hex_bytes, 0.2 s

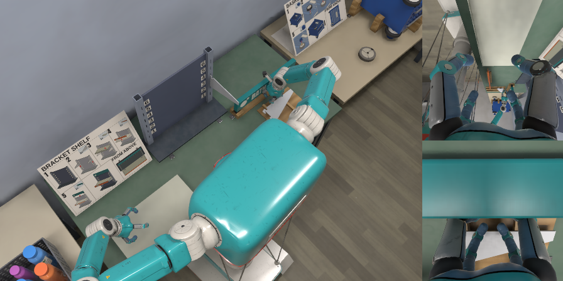R 313 1751 1141, -12 98 14, 99 13 -7, 27, tips 0 -20 123, 20 0 123, 0 20 123, -20 0 123. L -272 1531 425, 38 87 33, -93 35 14, 80, tips 0 47 124, 47 0 123, 0 -47 123, -47 0 123. Base. Camera 1788, 1 89 45, 100 -1 0

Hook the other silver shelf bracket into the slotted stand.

79186885E7B37C77FAC8D8008008008008008008008008008008008008008008008008008005D2800800800800800800800800800800800800800800800
